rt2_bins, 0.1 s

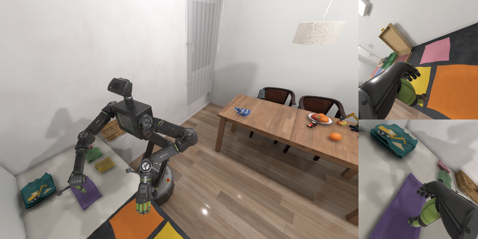R 544 -69 817, 0 0 -100, -13 -99 0, 70, tips 15 4 125, 21 90 126, 4 89 125, -13 90 122, -28 92 108. L 408 461 962, 13 7 -99, -85 -50 -14, 51, tips 15 -14 124, 21 -80 125, 4 -80 125, -13 -80 122, -28 -82 110. Base. Camera 559 836 1774, -67 -47 -58, -55 83 -4

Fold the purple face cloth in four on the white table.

0 128 128 125 128 128 128 68 128 128 128 128 128 128 128 128 128 128 128 128 128 128 128 128 128 128 128 128 128 118 128 128 128 128 128 128 128 128 128 128 128 128 128 128 128 128 128 128
